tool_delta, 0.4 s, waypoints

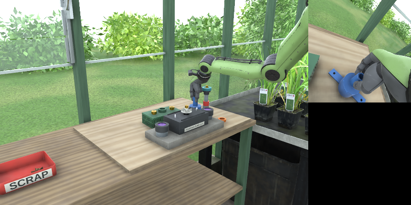R 204 390 1260, 0 100 0, -18 0 98, 16, tips 15 31 124, 24 61 126, 5 62 125, -10 41 60. Base. Camera 486, -1 31 95, 100 2 0

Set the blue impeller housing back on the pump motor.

R506489463500500503485t503526490i497485495m500487494r500501497
